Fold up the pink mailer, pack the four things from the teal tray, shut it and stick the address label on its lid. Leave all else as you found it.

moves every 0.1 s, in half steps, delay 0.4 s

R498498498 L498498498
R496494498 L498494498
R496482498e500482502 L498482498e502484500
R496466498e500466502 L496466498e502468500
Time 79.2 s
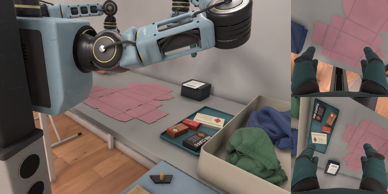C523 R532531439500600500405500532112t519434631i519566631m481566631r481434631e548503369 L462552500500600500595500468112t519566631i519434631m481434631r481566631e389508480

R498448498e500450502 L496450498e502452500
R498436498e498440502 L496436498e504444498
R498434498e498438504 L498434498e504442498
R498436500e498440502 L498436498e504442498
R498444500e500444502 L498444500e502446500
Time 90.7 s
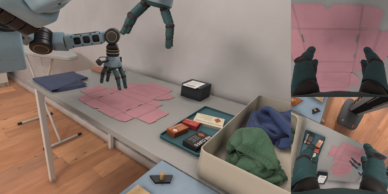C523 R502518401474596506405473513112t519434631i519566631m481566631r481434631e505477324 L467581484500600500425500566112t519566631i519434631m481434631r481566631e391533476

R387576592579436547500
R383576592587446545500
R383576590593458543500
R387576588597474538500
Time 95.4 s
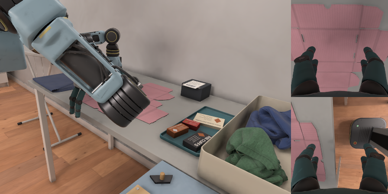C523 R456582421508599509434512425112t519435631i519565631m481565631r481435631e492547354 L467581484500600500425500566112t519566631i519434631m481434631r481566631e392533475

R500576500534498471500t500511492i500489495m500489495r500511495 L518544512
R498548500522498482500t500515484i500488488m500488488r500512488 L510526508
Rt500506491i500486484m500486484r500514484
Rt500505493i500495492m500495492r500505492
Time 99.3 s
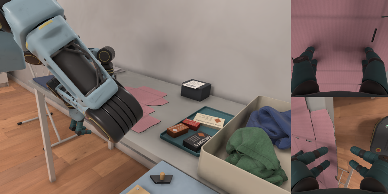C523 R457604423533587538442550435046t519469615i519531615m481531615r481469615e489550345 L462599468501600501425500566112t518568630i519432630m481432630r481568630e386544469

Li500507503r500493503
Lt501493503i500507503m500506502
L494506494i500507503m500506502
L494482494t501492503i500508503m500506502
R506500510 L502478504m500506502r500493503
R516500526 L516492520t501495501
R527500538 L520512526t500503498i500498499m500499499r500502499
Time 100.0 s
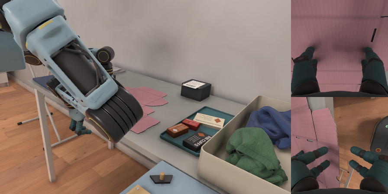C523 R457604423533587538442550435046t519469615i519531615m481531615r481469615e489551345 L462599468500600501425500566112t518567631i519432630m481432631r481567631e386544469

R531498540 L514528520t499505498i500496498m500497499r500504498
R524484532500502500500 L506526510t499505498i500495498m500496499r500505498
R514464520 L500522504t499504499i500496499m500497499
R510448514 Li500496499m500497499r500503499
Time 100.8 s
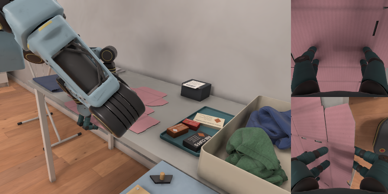C523 R463601429533587537442550436047t519469615i519532615m481532616r481469615e491549349 L465599471500600500425500566112t519565631i519436632m481436632r481564632e389542469

R539458547i500498498 Lm500496499r500503499
R543472551m500497498
R545486551500500500500i500498498 Li500496499r500503500
R541498549 Lt499501500
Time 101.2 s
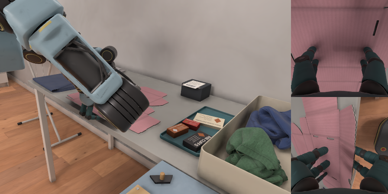C523 R466591433533587537442550436047t519469615i519532616m481533616r481469615e493547352 L465599471500600500425500566112t519566631i519435631m481435631r481565631e389542469

R537506545m500498498
R533514539
R529518534 Lm500499499
R520518526i500501501 Li500499500r500501500
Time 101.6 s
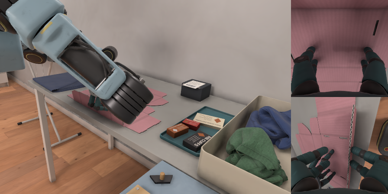C523 R473587440533587537442550435046t519469615i519531615m481532615r481469615e495544356 L465599471500600500425500566112t519567631i519433631m481433631r481567631e389542469

R512514516
Li500501500m500500501
Lt499500500r500501499
Rm500501501 Lm500501501
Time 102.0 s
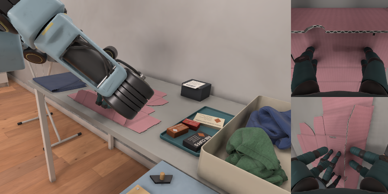C523 R478589447533587537442549435045t519469615i519530614m481530614r481469615e495544359 L465599471500600501425500566112t518567631i519432631m481433630r481567631e389542469

Ri500501501 Lm500501500
R502498504 Lt500499500
R502466502m500502501 Li500502501m500502500r500500499
R502432494500504500500t500493506i500509508m500510509r500492507 Lt500499501r500499500
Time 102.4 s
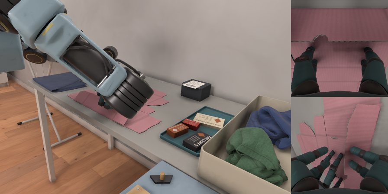C523 R479590447533587537442550435045t519469615i519530614m481529613r481469615e495544359 L465599471500600501425500566112t518567631i519432630m481432631r481567631e389542469

R503430464500528510500t500485515i500523517m500525518r500479516
R503450430498558522500t500475515i500525515m500532516r500475515e498510474 Li500503501
R504474402496580530500t500481509i500518508m500522510r500481509e489522456 L494518502500502500500t499498501m500503501
R506488388496590532500m500509504 Lr500499501
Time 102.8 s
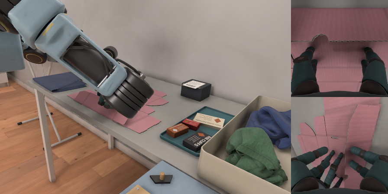C523 R479587447533587537442549435047t519469615i519532615m481531615r481469616e496543360 L465599471500600500425500566112t519567630i519432630m481433630r481567630e389542469

R506494382495594534500 Li500504502m500503502
R506496380495594534500m500496500e495506426
R506498382495594534500m500496498e515478422 Lt499497500r500499501
R506498386493594534500e535448419 Lm500504502
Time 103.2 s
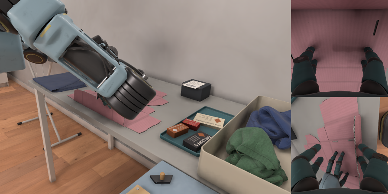C523 R479578436532591527419540458096t519444631i519556631m481562632r481445631e495545353 L465599471500600500425500566112t519567631i519432630m481433630r481567630e389542469

R508502402485594534500m500498498e545430437 Li500505502
R509506418479592534500e537436455 Lt500497501r500498501
R511522438478584530500e519458462 Lm500505502
R511542454486572522500e503478458 Lt500497502
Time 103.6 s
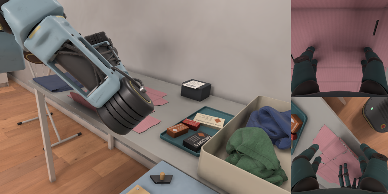C523 R480578415522597511403521506099t519443631i519557631m481558633r481443631e497543340 L465599471500600500425500566112t518567631i519432630m481433631r481567631e389543469

R508574474502548506500 Li500506503
R508594496516524490500 Lr500497502
R520578526522508482500 Lm500505502
R537548551520502482500 Li500506502m500505502
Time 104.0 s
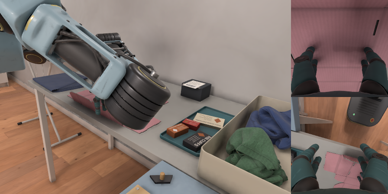C523 R481580402505600494415507553099t519443631i519557631m481557631r481443631e501534332 L465599471501600500425500566112t519567630i519433631m481433631r481567631e389543469

R549520569514500488500 Li500507502
R553506577 Lt499496502m500505502r500496501
R543500583
R527500588
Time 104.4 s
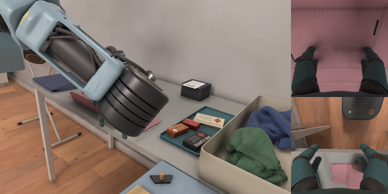C523 R484593402508600501425505566099t519443631i519557631m481557631r481443631e499536328 L465599471500600500425500566112t519567631i519433631m481433631r481567631e389543469

R509500588m500501500 Li500507502m500506501
R493500586 Lr500496501
R487498576
R483498568 Lt499495501m500506502
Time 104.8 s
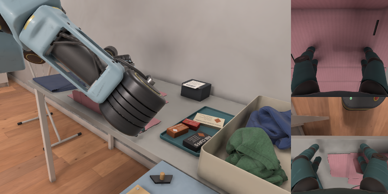C523 R493595416511599505425505566099t519443631i519557631m481557631r481443631e498540339 L465599471500600501425500566112t518567631i519433631m481433631r481567631e389543469

R475498556 Lr500495502
R467500547 Li500508503m500506503
R459500533
R456500525 Lt500495502
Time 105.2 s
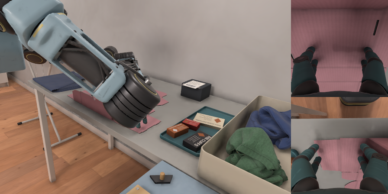C523 R492595428512599505425505566098t519443631i519557631m481557631r481443631e497543351 L465599471500600500425500566112t518567631i519433630m481434630r481567631e389543469

R466500515i500503500 Lr500495502
R482500508 Lm500507503r500494502
Li500509504
hold
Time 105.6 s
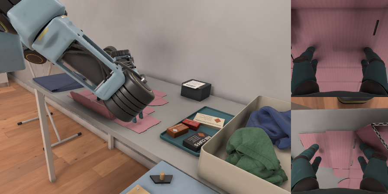C523 R487595435512599505425505566097t519443631i519556631m481558631r481443631e494545358 L465599471500600500425500567112t518566631i519433630m481433631r481567631e389543469

hold
Ri500501499 Lm500508503
Lt499495503
Li500510504r500494503
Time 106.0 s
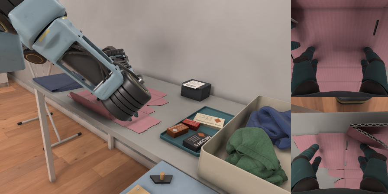C523 R484595437512599505425505566099t519443631i519558631m481558631r481443631e493546360 L465599471500600500425500567112t519566631i519433631m481433631r481566631e389543469

R500502502
Li500510503
Lt500494502
hold
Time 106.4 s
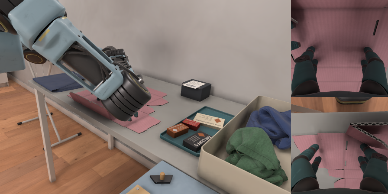C523 R484595437512599505425505566099t519443631i519558631m481558631r481443631e493546360 L465599471500600500425500567112t519567631i519433631m481434631r481566631e389543469

Lt500494501
Lm500508502
R504500500t500507500i500493500m500494500r500505500 Li500510503
R522502496498500506500t500513500i500487500m500488500r500511500 Lr500493502
R546506491494500512500t500513499i500487500m500488500r500511500
R572508497492498518500t500513490i500487492m500489495r500511496 Lt499494502
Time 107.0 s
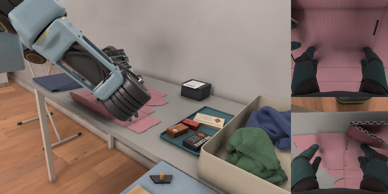C523 R484595437512599505425505566099t519443631i519558631m481558631r481443631e493546360 L465599471500600500426500567112t519566631i519434631m481434631r481567631e389543469

R588510507492498522500t500516484i500486486m500488488r500511489
R589508533498500520500t500515483i500484482m500483482r500515484 Li500511503m500508503
R581504557504500518500t500511488i500487486m500486485r500515484
R571502575510500514500t500504495i500490490m500489488r500512487
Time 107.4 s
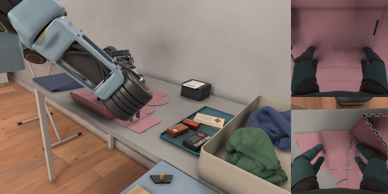C523 R490596436506600503425503566071t519457629i519544630m481546631r481454631e495544358 L465599471500600500426500567112t519566631i519433631m481434631r481566631e389543469

R563502579510500512500t500502497i500496496m500496495r500508491 Lt500494503i500511504
R553506571510500508500t500502498i500498497m500498497r500503496
R541510559508500506500t500501500i500499500m500499500r500501500 Lr500492503
R525518542t500503499i500495498m500494498r500504499
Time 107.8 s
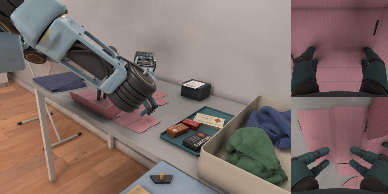C523 R506597444493600504425492565038t519473611i519527611m481528612r481472613e496541366 L465599471500600500425500567112t518566631i519434631m481434631r481566631e389543469

R512526526t500501499i500499499m500498498r500501499
R502530514t500502498i500496498m500496498r500504498
R498530510t500499500i500501500m500501500r500499500
R492520510m500502500 Lm500508504
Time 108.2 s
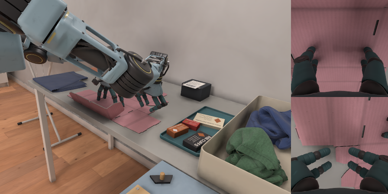C523 R512598453489599508425486565034t519475610i519525610m481526611r481475611e494537377 L465599471500600500426500567112t519566631i519434631m481434631r481566631e389543469

R488510512m500502500
R484504512r500499500
R484500512i500501500
R488492510 L496520502t499494502
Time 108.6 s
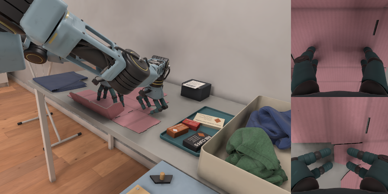C523 R512603455489599509425486565032t519475609i519523609m481524610r481476609e492537380 L465599471500600500426500567112t519566631i519434631m481434631r481566631e389543469

R490480508
R488464510 Lm500509502
R482448516
R470440526t500502499i500498499m500498499r500503499 Li500509504
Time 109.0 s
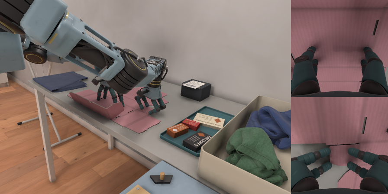C523 R510603457490599509425487565034t519475610i519525609m481525610r481475610e491537381 L465599471500600500425500567112t519566631i519435631m481434632r481566631e389543469

R461440537t500504498i500495498m500495498r500506497 Lm500508502
R449450545 Li500508503
R441462551 Lt500493502
R437482553r500504499 Lm500506502
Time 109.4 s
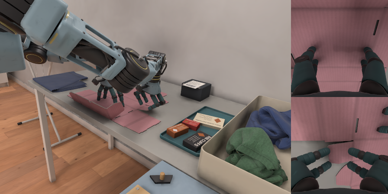C523 R509595458490599509425487565035t519474611i519525609m481525609r481474611e492536381 L465599471500600500425500567112t518566631i519435632m481435631r481566631e389543469

R441496551r500503500 Li500507502m500505502
R449510543t500499501i500501500m500501500r500500501
R457518537502500502500i500502501m500502501 Lm500505502
R463522533t500497502i500503501r500498502
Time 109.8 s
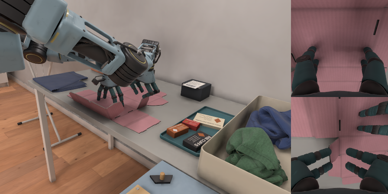C523 R501587465490599508425487565026t519478607i519520608m481520608r481478607e490533387 L465599471501600500425500567112t519566631i519435632m481436631r481566631e389542469

R466528529m500502501r500497502 Lt499495502r500493502
R472530524i500502501m500502501 Lm500505502
R478530518502500502500
R486528512508500510500t500497502i500502501m500502501r500497502 Lr500494502
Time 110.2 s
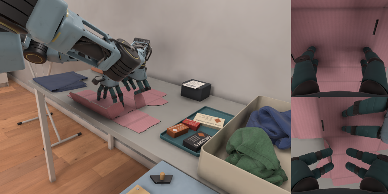C523 R493588472490599509425487565026t519479607i519522608m481522608r481479607e485532393 L465599471500600500425500567112t519565631i519434631m481435631r481565631e389543469

R492526508514500516500t500496502i500502501m500502501r500496502 Lm500505502
R498524504514500516500t500496502i500503501m500503501r500496502 Lt500496501i500507502
R498518502508500510500i500502501r500496502
R498512500 Li500507502
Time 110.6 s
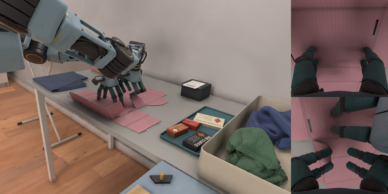C523 R488593476488599510425485565029t519478608i519523609m481523609r481478608e481532396 L465599471500600500425500567112t518565631i519434631m481434631r481565631e389543469

R500504500t500499501 Lm500504502r500494502
R508486494 Lr500495502
R516464488
R528438480506500506500 Lt500496502m500504501
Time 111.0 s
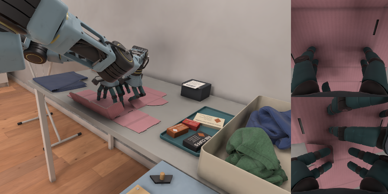C523 R488596477482597515427476564035t519474610i519526610m481526610r481474610e481534394 L465599471500600500425500567112t519566631i519434631m481435631r481565631e389543469

R532424474508500512500
R526438478508500510500
Rr500501500 Li500506502
Rr500501500 Lt499496502m500503501
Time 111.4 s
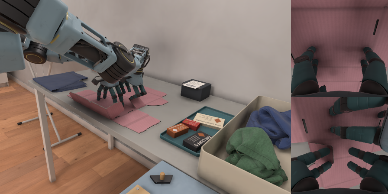C523 R490591475481597517427475563036t519474611i519526610m481526610r481474611e484535391 L465599471501600500425500567112t519566631i519435631m481435632r481566631e389543469

Rr500500499
Rr500499500 Lm500502501r500495503
Li500505502
hold
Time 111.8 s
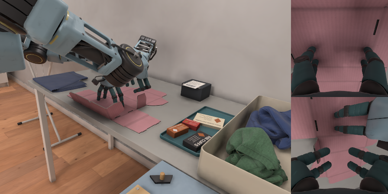C523 R493583472477595520428469562036t519474611i519526610m481526610r481474611e488535387 L465599471500600500425500567112t519566631i519435631m481435631r481566631e389543469

hold
R517500466492500492500t500501498i500499499m500499499r500501499e520500476 Lm500502501
R535500429486500484500t500502499i500496499m500496499r500504499
R548508391482500480500t500501499i500499499m500499499r500501499 Lm500502501r500495501
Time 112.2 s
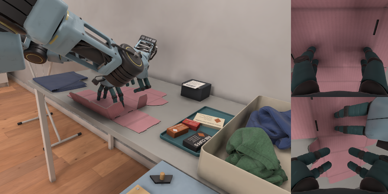C523 R493583472477595520428469562036t519474611i519526610m481526610r481474611e488535387 L465599471500600501425500567112t518566631i519435631m481435631r481566632e389543469

R554520369482500480500 Lt500496501
R552536357i500501500m500501500 Lm500501501
R550550353 Li500505503r500495501
R548558355
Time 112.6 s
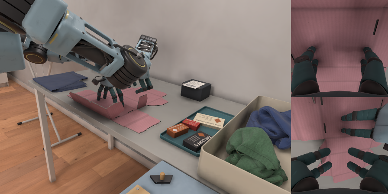C523 R497583463484598515426478564033t519475610i519524609m481524609r481476610e493536380 L465599471500600501425500567112t518566632i519434631m481435631r481566632e389542469

R544560363
R534558389 Li500505502
R523554422498500500500
R509550458
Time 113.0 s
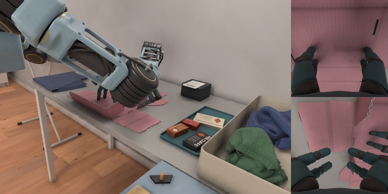C523 R506590439489599510425485565034t519475610i519525609m481524609r481475610e498540358 L465599471500600500425500567112t519565631i519434632m481434631r481565631e389543469

R500546482 Lt499497501i500505501m500501500r500496502
R492534500
R488518510
R486506514 Lm500501500
